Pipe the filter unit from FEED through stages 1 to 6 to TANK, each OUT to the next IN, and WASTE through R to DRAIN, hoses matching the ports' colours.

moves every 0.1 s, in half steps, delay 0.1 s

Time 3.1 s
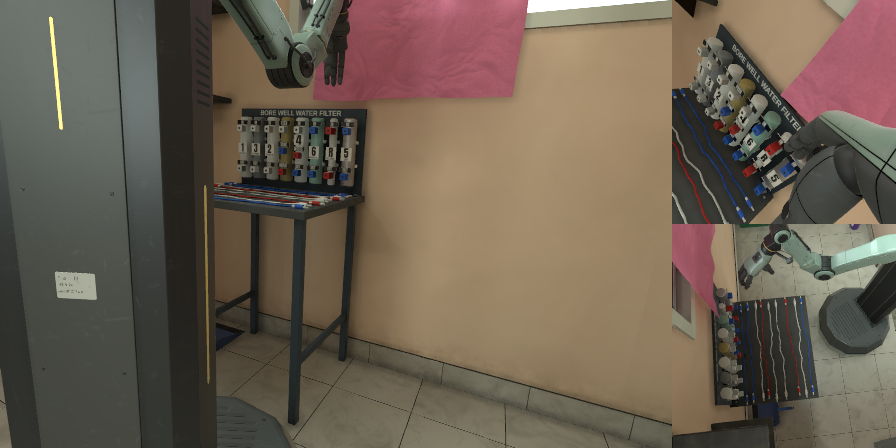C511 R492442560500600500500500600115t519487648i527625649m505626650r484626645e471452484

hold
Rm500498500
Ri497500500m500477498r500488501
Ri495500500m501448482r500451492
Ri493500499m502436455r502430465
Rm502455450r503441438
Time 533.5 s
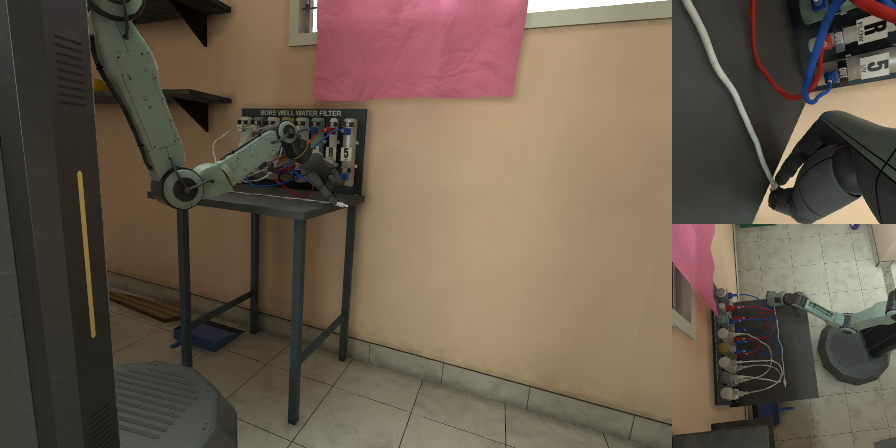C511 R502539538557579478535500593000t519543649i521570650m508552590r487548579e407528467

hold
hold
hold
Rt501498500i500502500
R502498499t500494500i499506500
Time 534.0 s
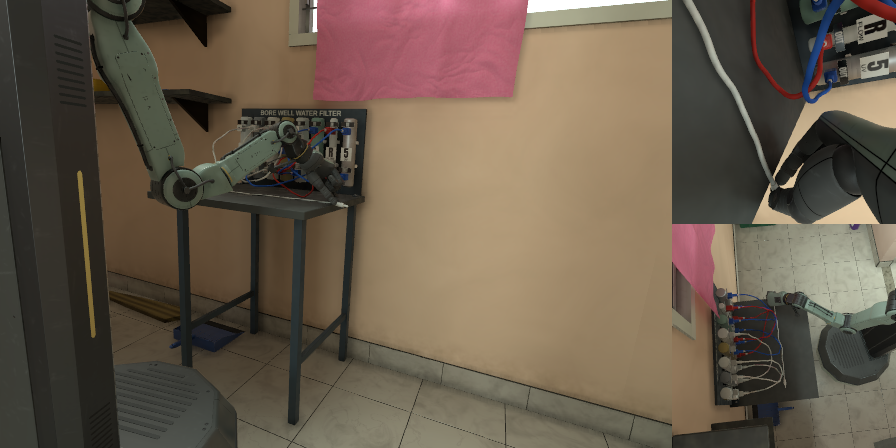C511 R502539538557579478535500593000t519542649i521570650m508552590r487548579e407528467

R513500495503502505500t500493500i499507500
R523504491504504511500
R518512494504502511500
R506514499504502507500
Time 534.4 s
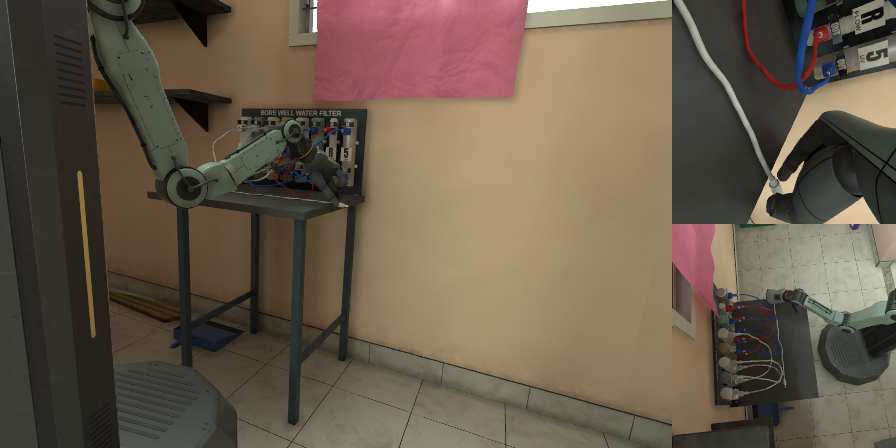C511 R505541537552583479537500593010t519536649i521576650m508553590r487548579e410527467

R500508500
hold
hold
R498500501499496503500t501507500i501496500
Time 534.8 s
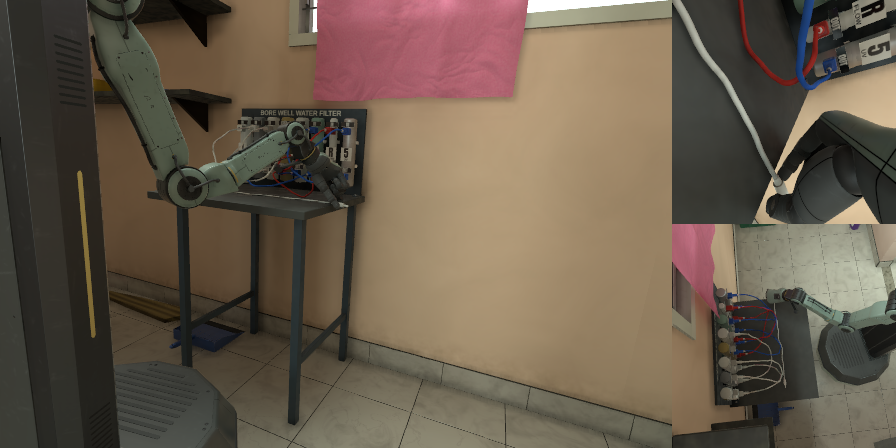C511 R505542537551584480538500593010t519536649i521576650m508553590r487548579e410527467

R494500501500494504500t501508500i501494500
R496500500501496502500t500508500
Rt500507500i501494500
Rt500505498i500495498
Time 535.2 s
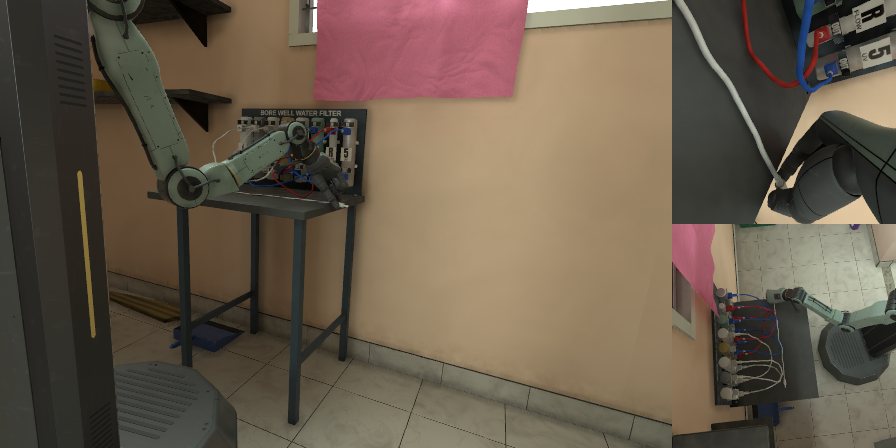C511 R504542537550584481535500594000t519543650i521572651m508553590r487548579e410527467

Rt501511496i501488496m500500497r500501498
Rt502518493i503482493m500499496r500500496
Rt502520493i503481493
Ri503480493m500500496r500500496
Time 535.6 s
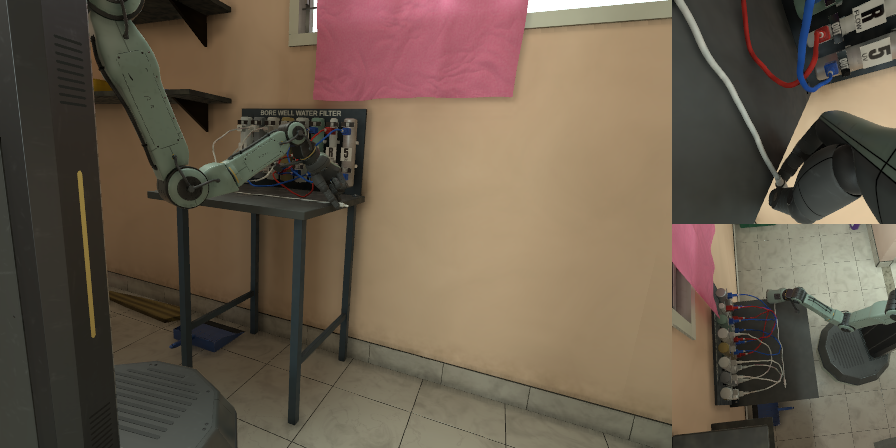C511 R504542537550584481535500594000t519544649i521570650m508552586r487548576e410527467

Rm500500496r500500497
Rt503519493m500500496r500500497
Rm500500496r500501497
Rt502515495i502486495m500500498r500500498
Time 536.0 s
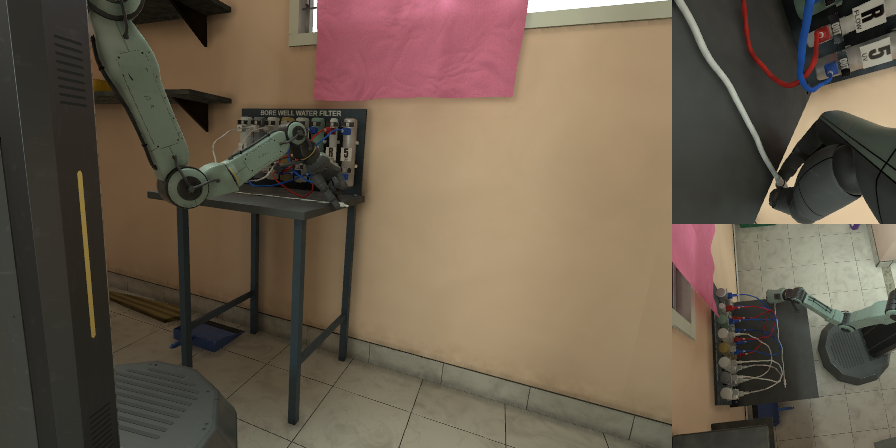C511 R504542537550584481535500594000t519544649i521570650m508552581r487549572e410527467

R500498500t501505499i501495499m500500501r500500501
Rt500499500i500501500
R500498500m500500502
R500498500501500502500t500499500
R504500500501496506500i500500499
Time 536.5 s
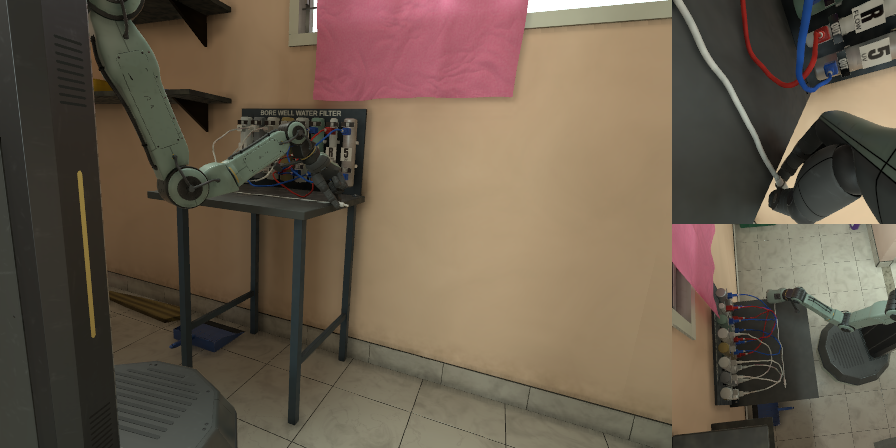C511 R504542537550585481535500594001t519542649i521572651m508552583r487549573e410527467

R507502500504492511500t500497500i499503500
R504502500503494510500t500493500i499507500m500500502r500500502
Ri499506500m500500503r500500504
Rt501496500i500502500m500499504r500500505
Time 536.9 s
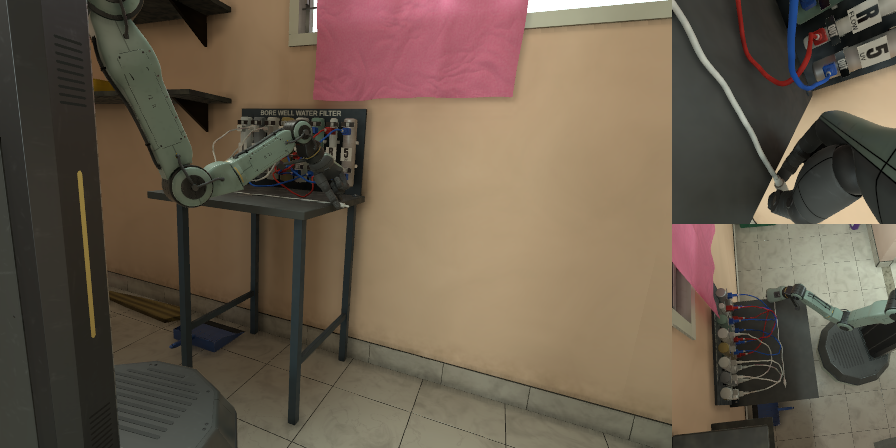C511 R505542537545588485531500595008t519537649i521576650m508552584r487549574e413526467

Rm500500503r500500504
Rt500505500i500498500m500501504r500500503
Rt500507500i500495500
Ri501494500
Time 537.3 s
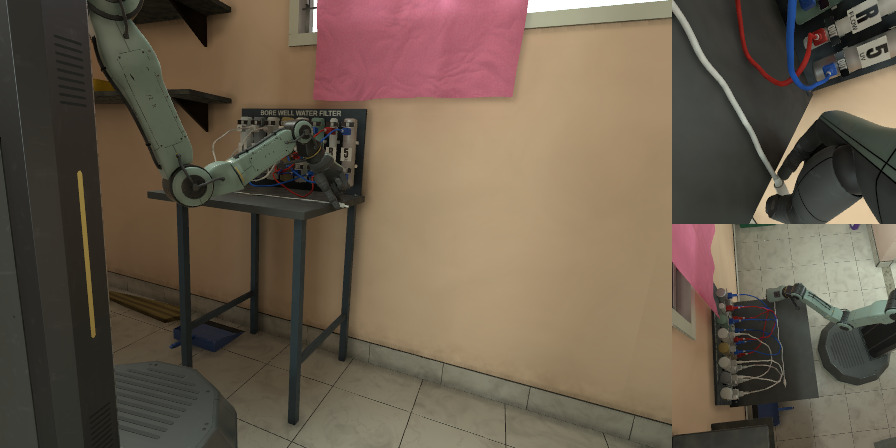C511 R505542537545588485531500595008t519537649i521577650m508552589r487548579e413526467

Rt500506500i501494500
Rt500505500i501494500
Rt500504499i500496499
Rt501510496i501489496m500499497r500500498
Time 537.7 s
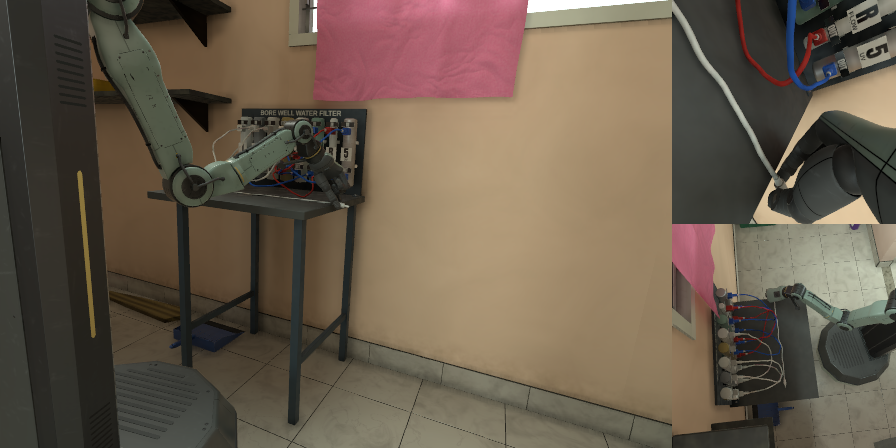C511 R505542537546588485531500595001t519542650i521572651m508553590r487548580e413526467

Rt502517493i503483493m500499496r500500496
Rt502519493i503481493
Rt502519493m500500496r500500496
Rm500500496r500500497
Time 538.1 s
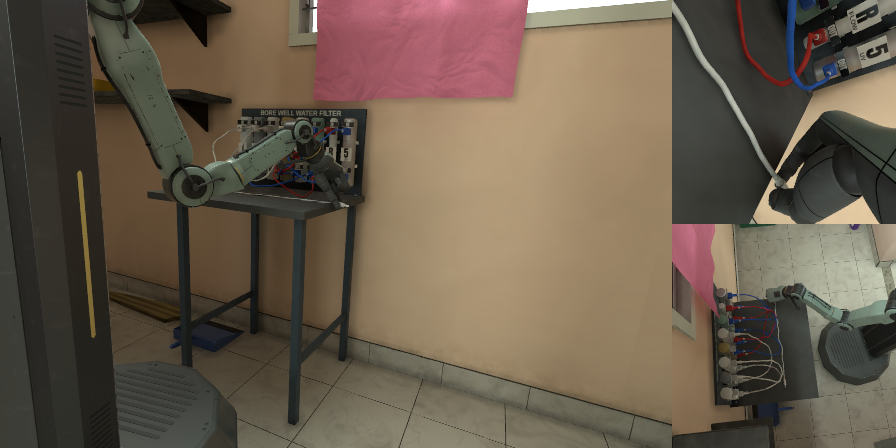C511 R505542537546588485531500595000t519544648i521570650m508552586r487549576e413526467

Rm500500496r500500497
Rm500500496r500501497
R500498500
R498488497m500500496r500501497
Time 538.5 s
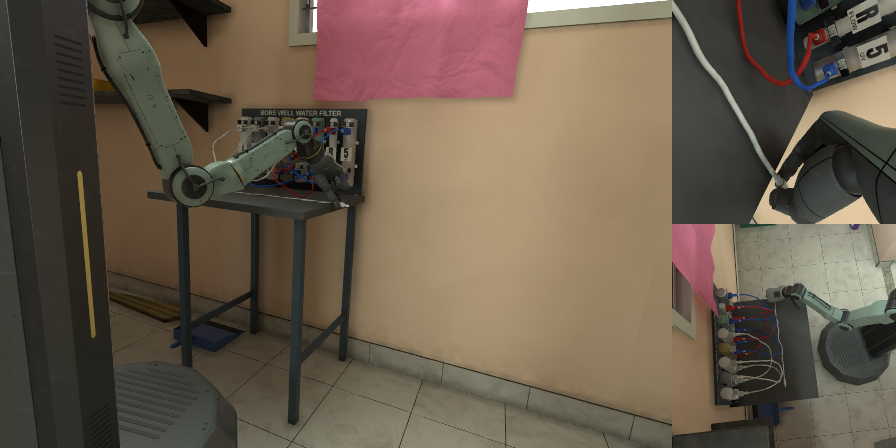C511 R505542537546588485531500595000t519544648i521570650m508552581r487549572e413526467

R496472493
R488454486503498501500t503518494m500501497r500501497
R476442482504494502500
R448438482508486507500
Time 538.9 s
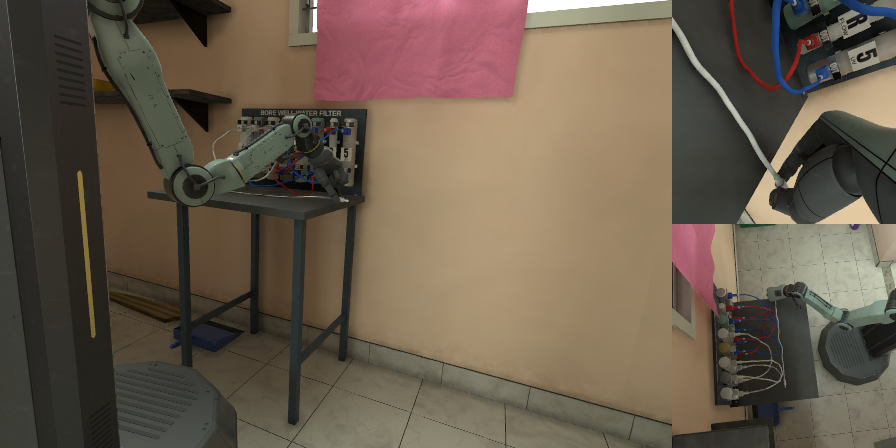C511 R503534535546588487530499595000t519544648i521570650m508553577r487550569e414526467

R419440484514478508500m500501499r500501499
R401442485517470509500
R395446489518464511500
R392446493517462509500
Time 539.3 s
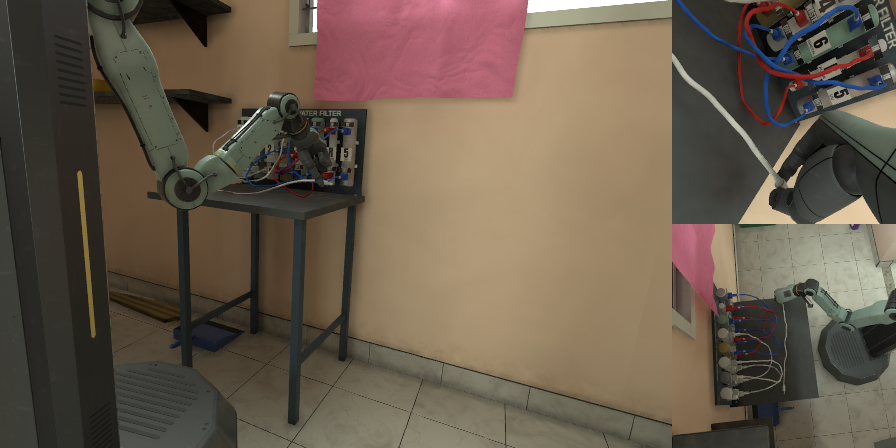C511 R485521533542591505512489599000t519544648i521570650m508554576r487551567e409528462

R391446496515460505500
R392446500513458502500
R395444505513454499500
R399444517512450497500
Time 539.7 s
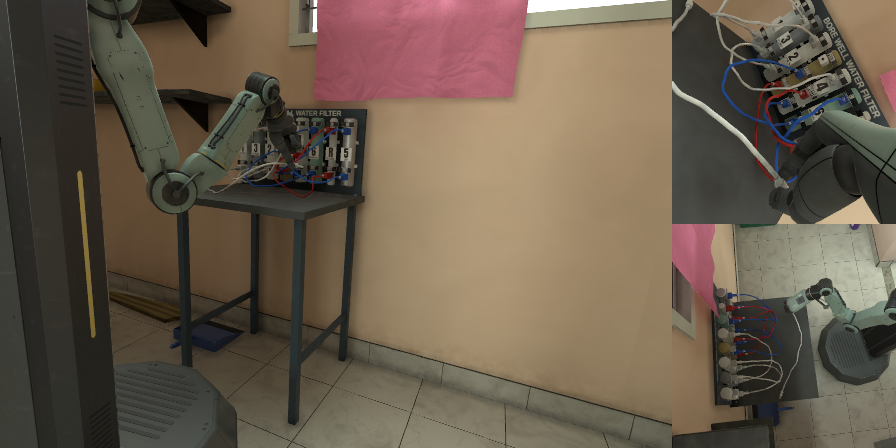C511 R461509533536589527482479596000t519544648i521570650m508554576r487551567e406530459

R407442531513448495500
R423440554514446492500
R435442572512448493500
R448442586513454495500
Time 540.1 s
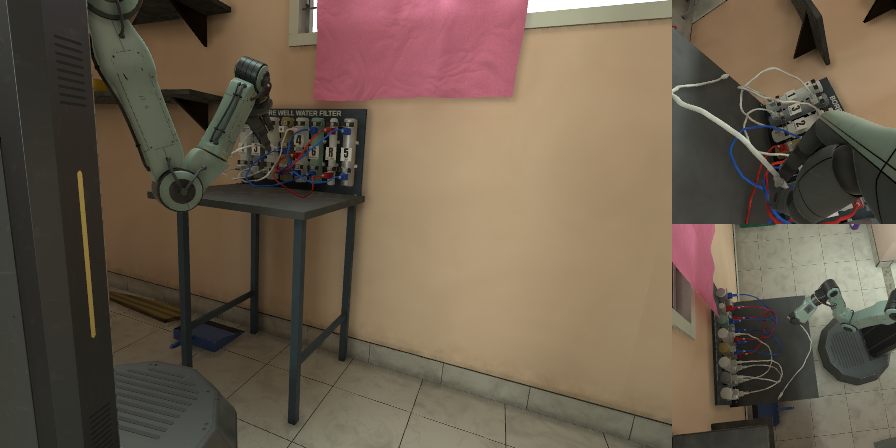C511 R442496543528584547446473580000t519544648i521570650m508554576r487551567e413526468

R455440590514458496500
R456440592514462496500
R460442595515464498500
R471450598513466499500
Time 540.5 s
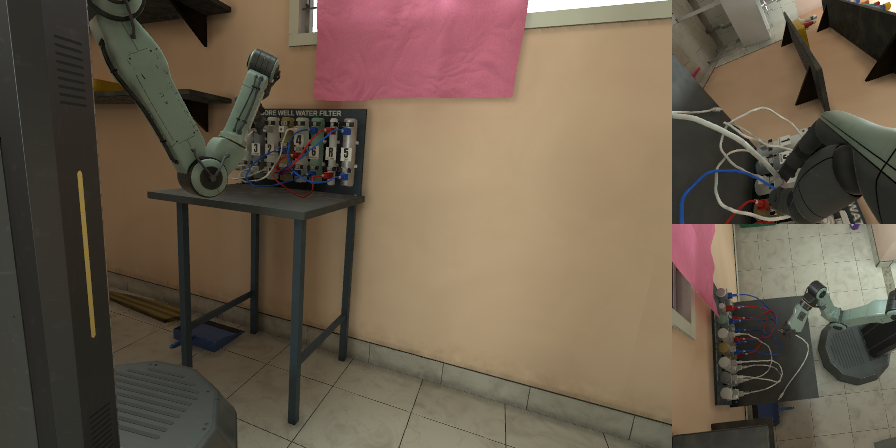C511 R432483563515578561424469558000t519544648i521570650m508554576r487551567e421518484

R485464599512472500500
R501480598510480501500
R513494594507486500500
R523508588
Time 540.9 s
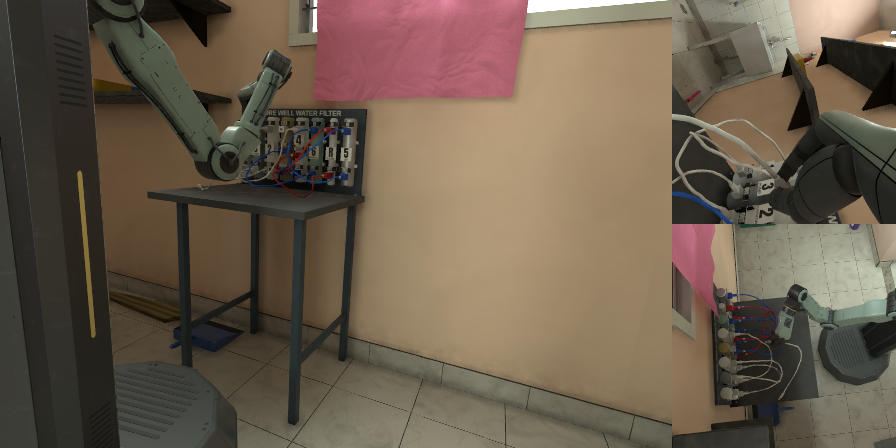C511 R429477584503573568415466540000t519544648i521570650m508554576r487551567e425509497

R532516583504498500500
R532518579
R531518574502502499500
R527512563
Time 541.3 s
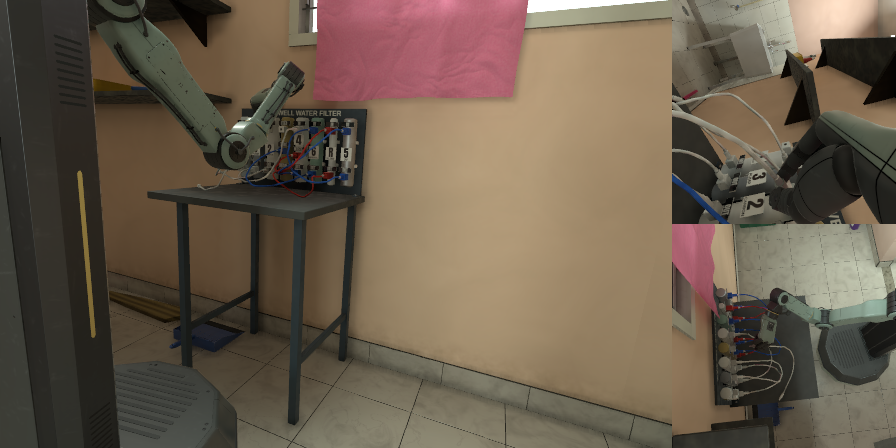C511 R436480602501572569414465537000t519544648i521570650m508554576r487551567e427503504

R521506548
R511502526
hold
R501498502
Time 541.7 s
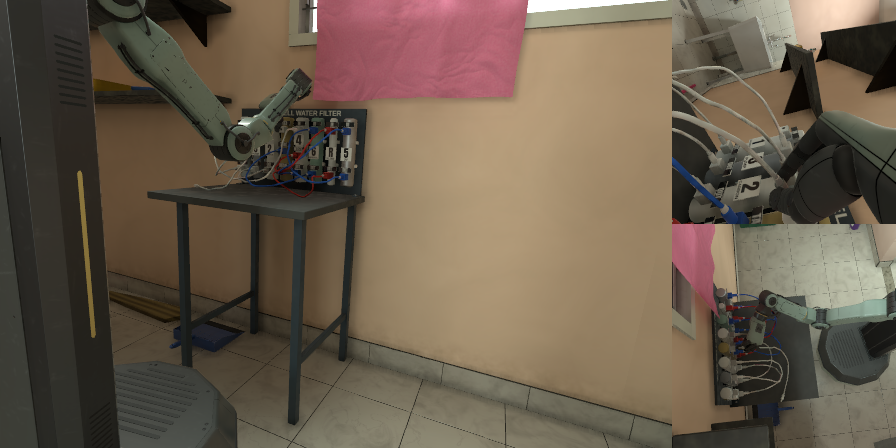C511 R439481610502572569414466538000t519544648i521570650m508554576r487551567e428499507

hold
hold
R503500505489500504500
R506500510480498509500
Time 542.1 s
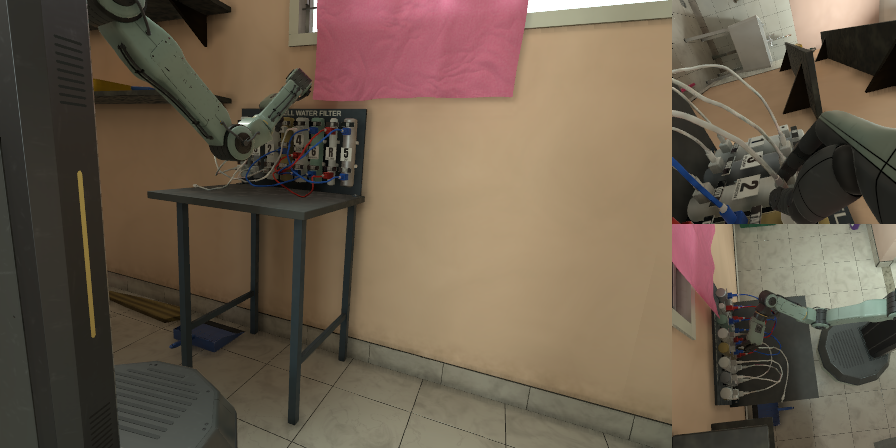C511 R440481611502573569414466538000t519544648i521570650m508554576r487551567e429498508

R506498510483498507500
R505500509
R504500507
R502500508
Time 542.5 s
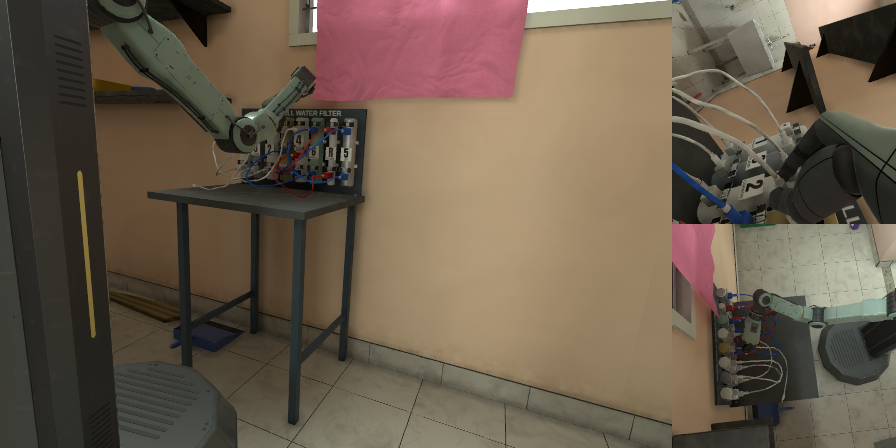C511 R441481613498579561415466541000t519544648i521570650m508554576r487551567e431493511

R503500510
R505500509
hold
R501498502
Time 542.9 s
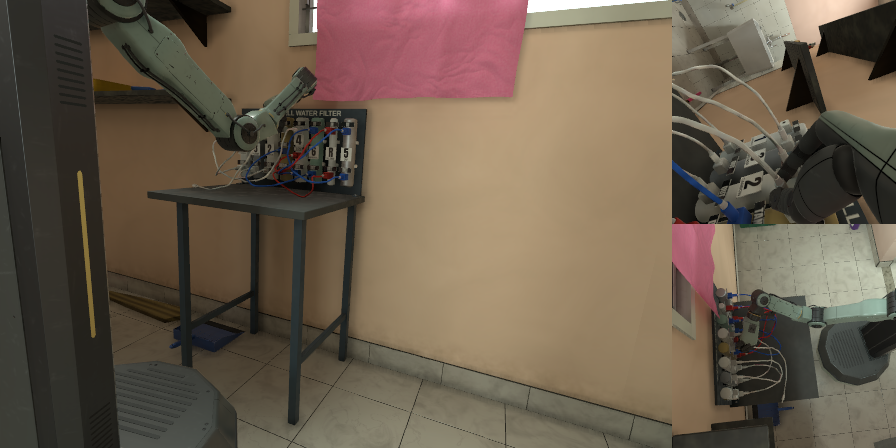C511 R441482614498579561415466541000t519544648i521570650m508554576r487551567e431492512

hold
hold
hold
R502500503
R504500507
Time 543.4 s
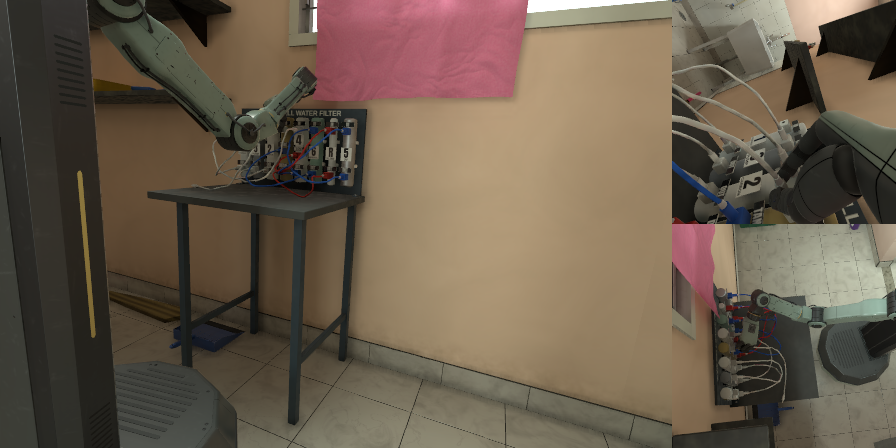C511 R441481614498579562415466541000t519544648i521570650m508554576r487551567e431492512

R507500508
R508500509
R509502511
R509502511
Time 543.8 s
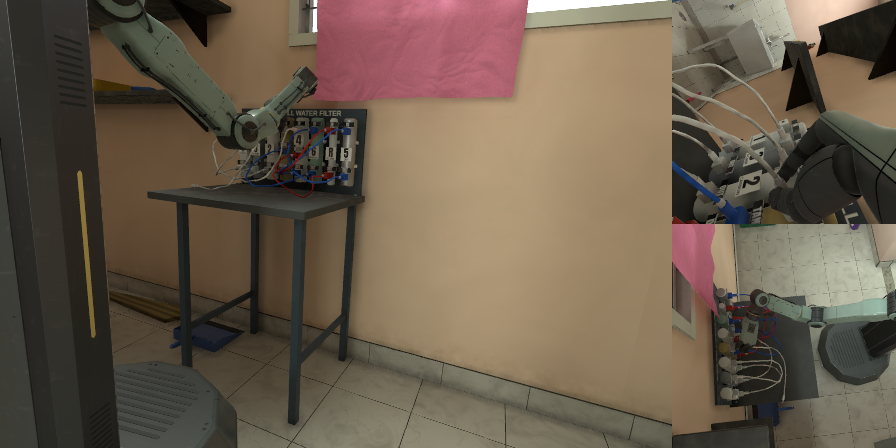C511 R442481615498579561415466540000t521544648i521570650m508554576r487551567e432491513

R505502509
hold
hold
hold
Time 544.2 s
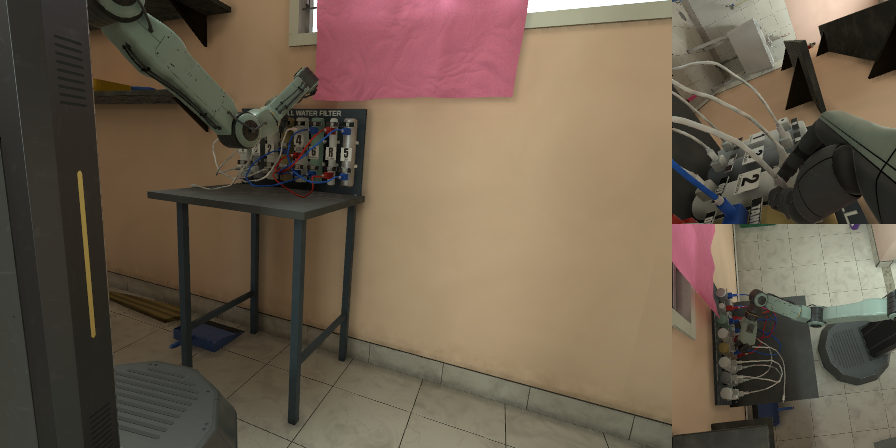C511 R442481616498579561415466540000t521544648i521570650m508554576r487551567e432490513

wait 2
Rt501511497i502489496
R504502502t500502500i500498500
Rt500499500i500501500
R503502501
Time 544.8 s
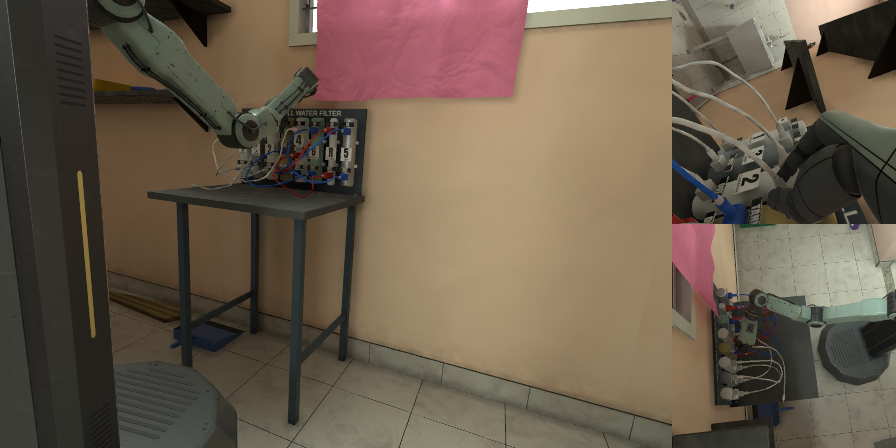C511 R443481616498579562415466540001t521542649i521572651m508554576r487551567e432491513

Rt500499499i500500499
R498500497i500500499
R494500490505500497500t500496500i500503500
R490498483511500496500t500497500i499503500
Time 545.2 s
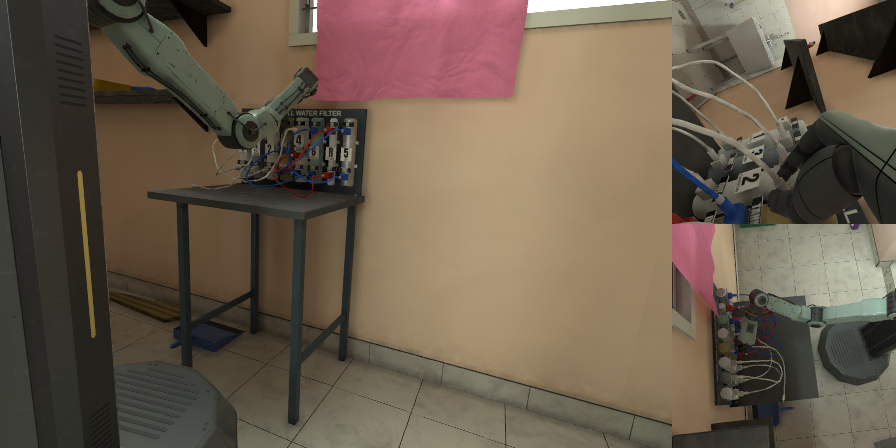C511 R442481615499578563415466540004t521541648i521573650m508554576r487551567e431492512

R488498479513502495500m500500501r500500501
R489498481513502495500t500499500m500501504r500498506
R493500488t499499500m500498508r500497508
R498500497m499498509r500497508
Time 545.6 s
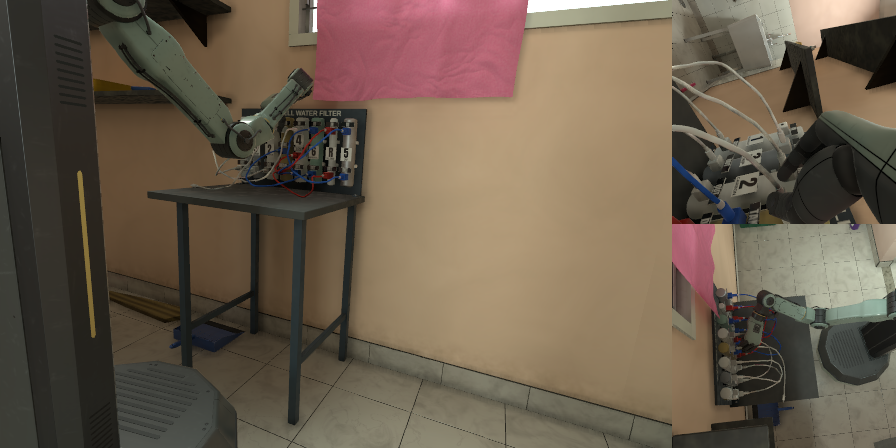C511 R440481612502572569414466538007t520538648i521576650m509554580r487549573e429498507

Rr500499506
Rm500501504r500500504
Ri500498500m500500504r500500503
Rt500503500i501495500
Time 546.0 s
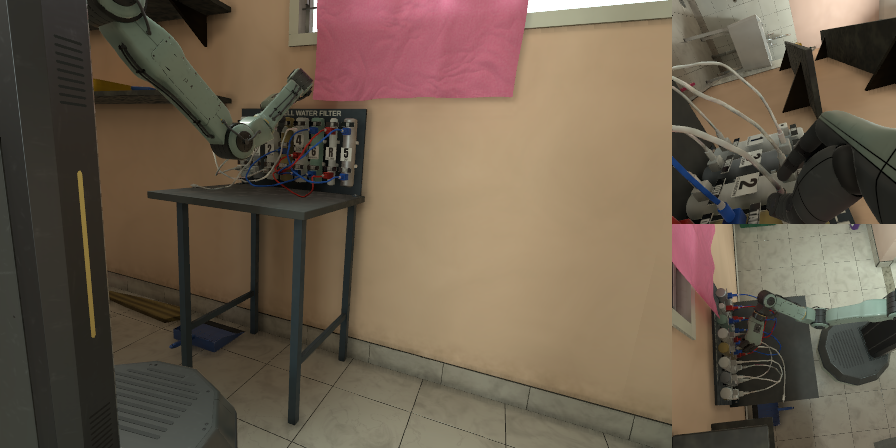C511 R440481612502572569414466538007t520538648i521576650m508553588r487548579e429498508

R500502500r500500501
Rt500503500i501495500
R501502502t499503500i500495500
Rt499503500i500495500
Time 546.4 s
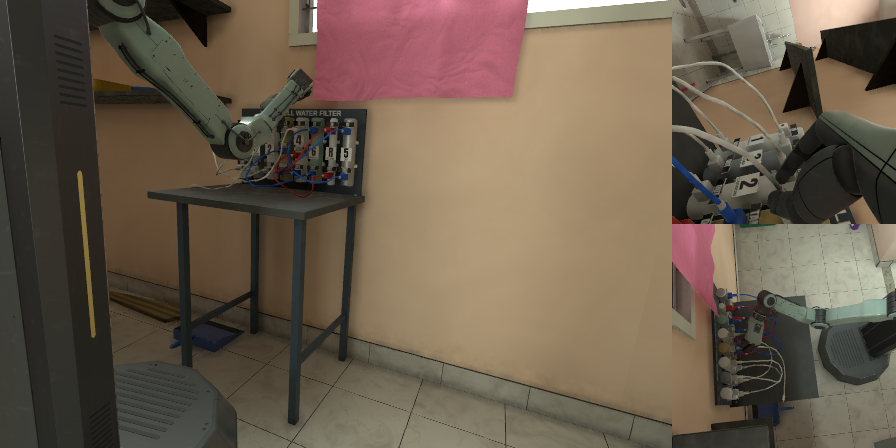C511 R440481612502572569414466538000t520541648i522569650m508552589r487548580e429498507

R499500503t500503500i501495500
R500498504t500499500i501495500
R501498506t501511497i502487496m500500499r500500498
R505498509t502525491i504475489m500500496r500500496
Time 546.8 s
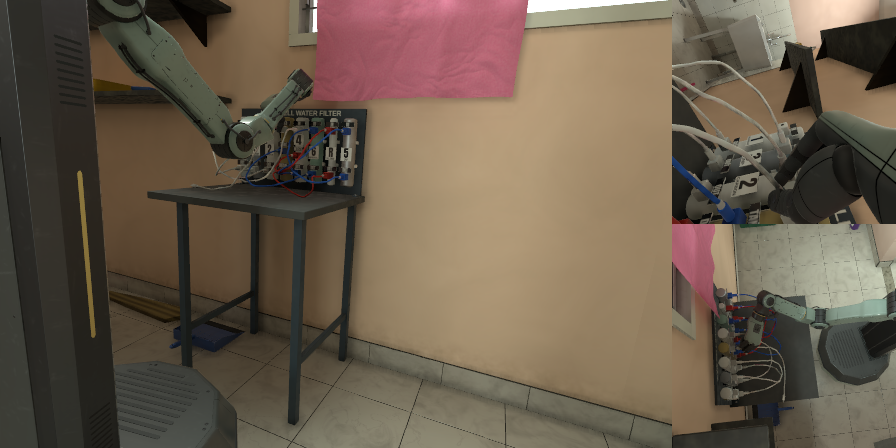C511 R440481613502572569414466538000t520542649i522565651m508552589r487548580e429498508

R507498512t504536485i507466482
R509498516502500499500i506467482m500500496r500500496
R509498520m500500496r500500497
R510500525m500500496r500500497
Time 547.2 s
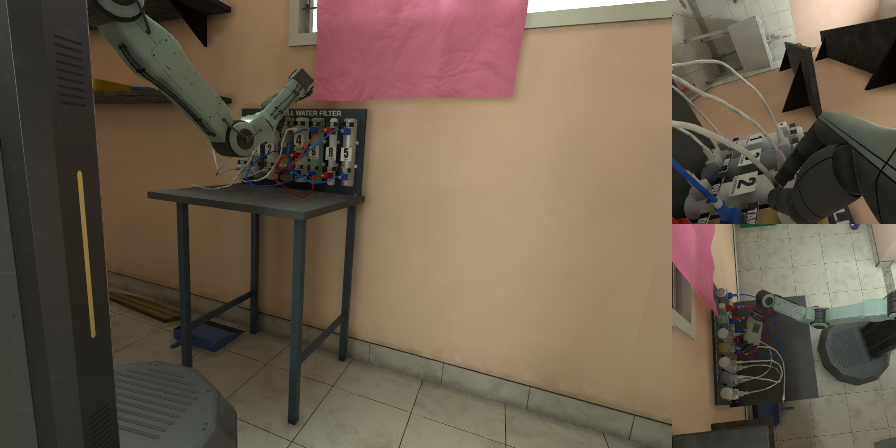C511 R441480613501572569414466537000t521543649i523563650m508552584r487548574e429496509

R512500528m500500496r500501497
hold
Rt501536484m500500496r500501497
hold
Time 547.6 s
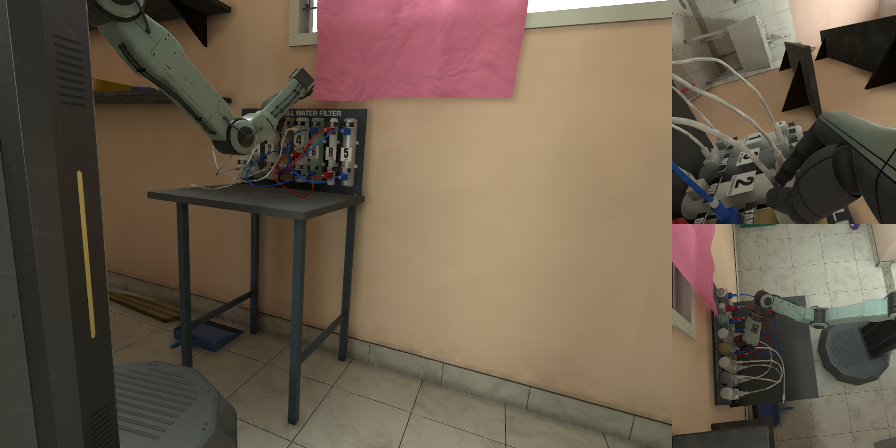C511 R441480615501573569414466537000t523542649i523563650m508552579r487549571e430495510

Rm500501497r500501497
hold
hold
R509502508m500501499r500502499
R506502499
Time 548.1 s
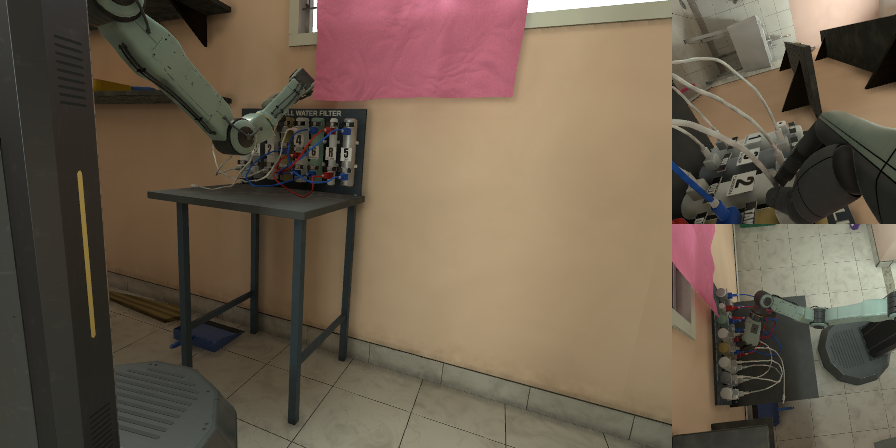C511 R441480615501573569414466538000t523543649i523563650m508553576r487550568e429496510

R503502494
R499500491
R499498491
hold
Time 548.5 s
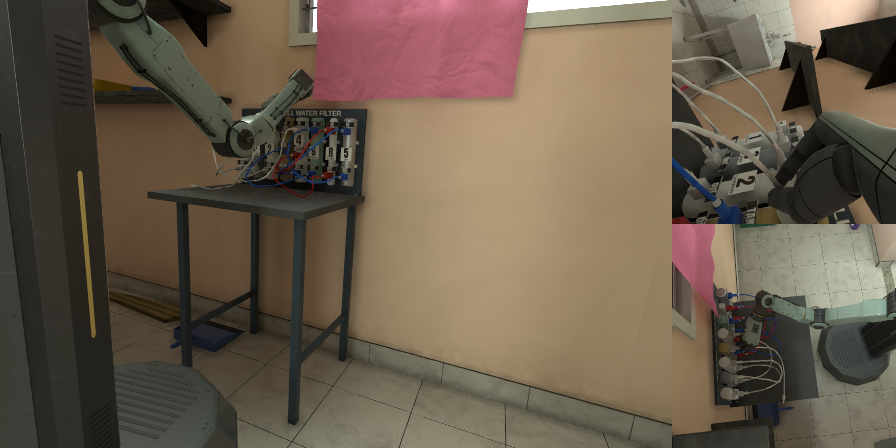C511 R441481614502572569414466538000t520544648i522564650m508554576r487552567e429497509

R500496493
hold
hold
hold
R499494491t504529488i505472486m500499502r500499501
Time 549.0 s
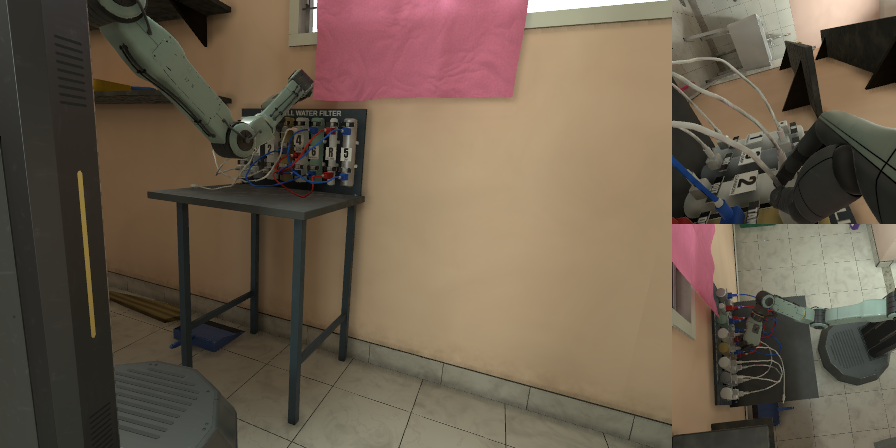C511 R441481614502572569414466538000t518544648i523564650m508554576r487552567e429497508

Rt503514495i502488494m500498505r500498506
R498494489t502500500i499504500m500497509r500495509
R498486485t502496500i499508500m500499507r500497509
R498476476t502495501i499507500r500499507
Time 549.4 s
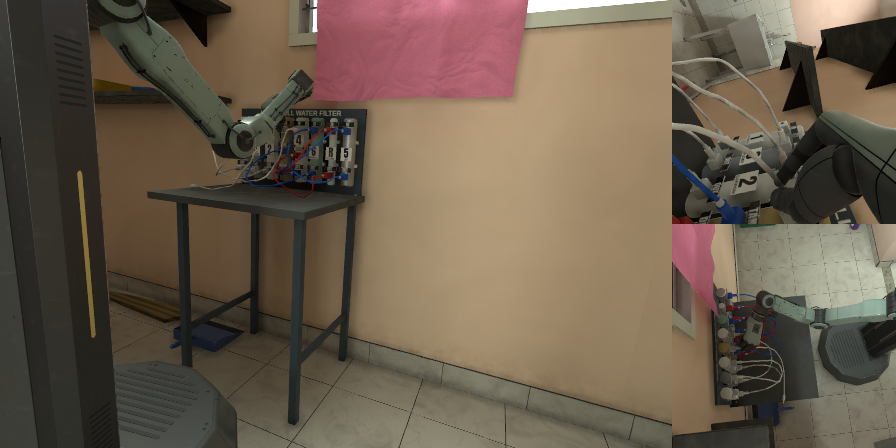C511 R441480612502572569414466538000t519543648i522568650m508551584r487547576e429498508

R499464466m500500503
R495456455498500501500t500499500i499501500m500500503
R472452447492506502500
R444456442484512505500i500499500m500501502
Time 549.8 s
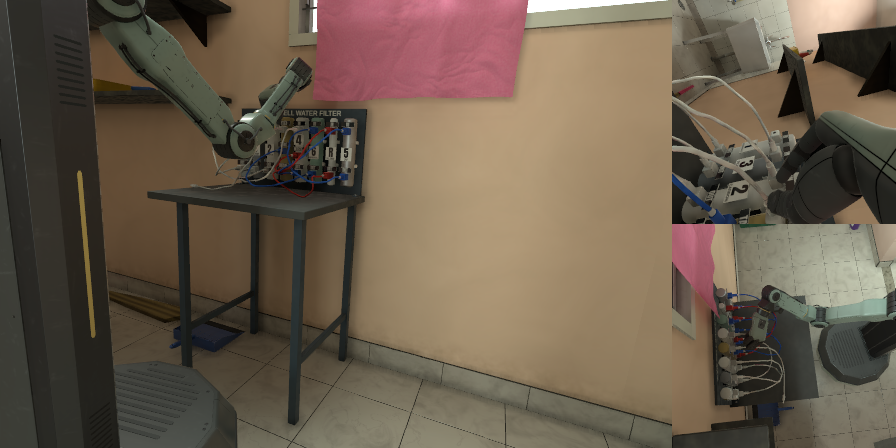C511 R438471603503573568415466540002t520540648i521572650m508552587r487548580e430498507

R413470449477520509500m500501502
R393486455476528511500
R385496460479532516500
R383500461481534520500
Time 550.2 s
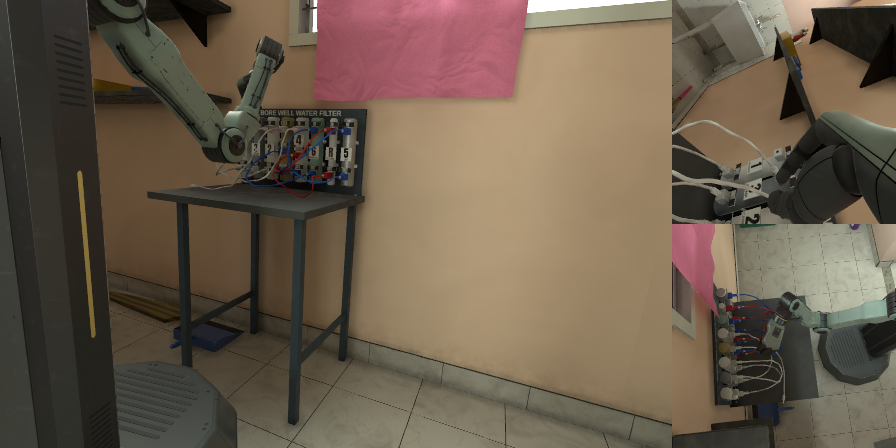C511 R417468592508583555428467561002t519541648i521572650m508553589r487548580e419503509

R386506466483538523500
R387512473484540528500
R394520485481542532500
R404528498479542531500
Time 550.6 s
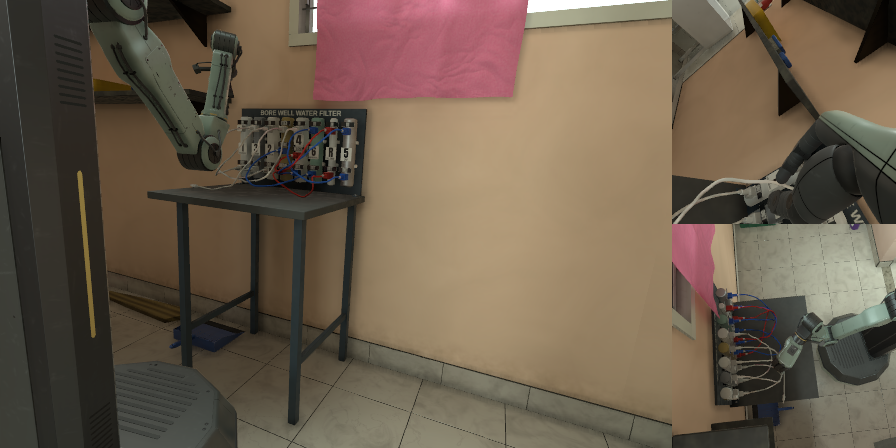C511 R392470585505591541458464583002t519541648i521572650m508553589r487548580e400508509

R415540512478542529500
R422550524474544527500
R427558537470544520500
R429566545469544514500
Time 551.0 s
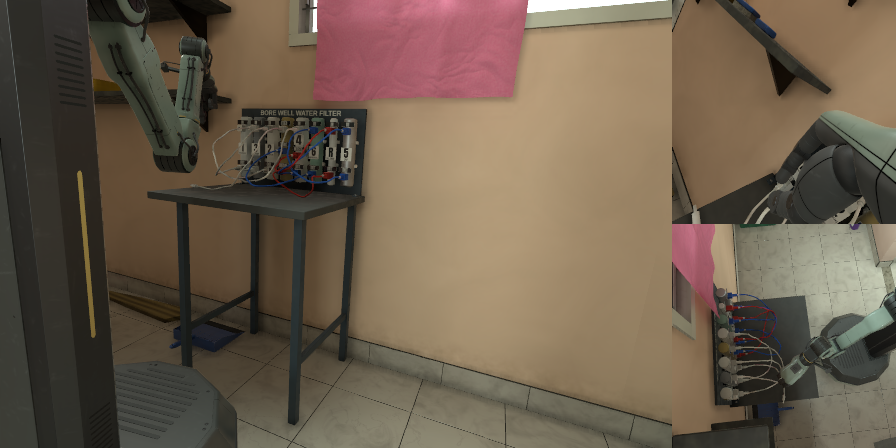C511 R374481590496598522494478597002t519541648i521572650m508553589r487548580e383509510

R432576551469544506500
R436580553471542498500
R437580543473538490500
R435580528475536484500
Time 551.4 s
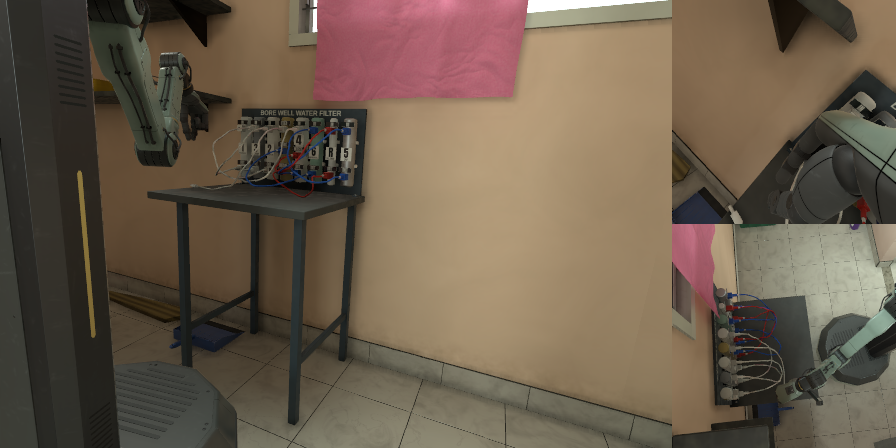C511 R360499599499600500526501597002t519541648i521572650m508553589r487548580e369505513

R438576517479534480500
R446570510485530474500
R453568506487528470500
R487570501492524470500
